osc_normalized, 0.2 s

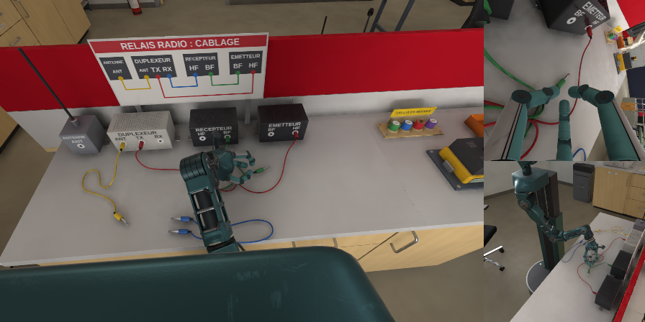R 87 516 52, 76 29 -59, 58 -70 41, 17, tips 0 -18 151, 14 8 151, -14 8 151. Base. Head 86 52. Camera 35 75 653, 4 61 -79, 100 -7 0

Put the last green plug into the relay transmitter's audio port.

[0.096, 0.038, -0.070, 0.036, -0.065, -0.015, 0.83, 0.000, 0.009, -0.004, -0.013, -0.006, -0.005, 0.012, -0.006, -0.004, 0.000, 0.000, 0.000, 0.000, 0.000]
